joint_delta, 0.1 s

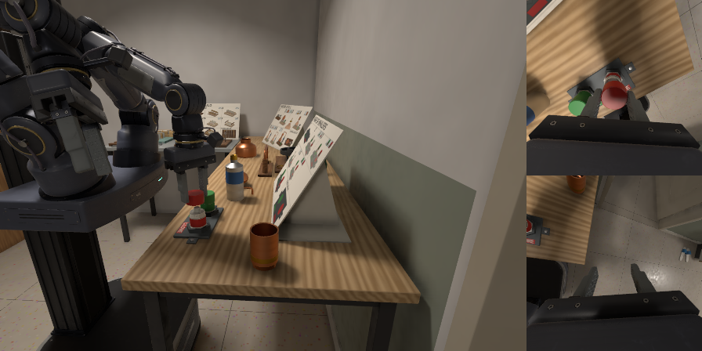R joints -5 -20 -19 129 -48 48 169, 307 -396 237, 33 -26 -91, 26 -90 35, 58. L joints -82 76 -56 82 46 65 163, 375 -172 103, 0 0 -100, -61 -79 0, 43. Torso joints 456. Base. Camera 581 -746 337, -6 95 -30, 100 6 0

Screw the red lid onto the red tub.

L506509511509510477490490 B500500500
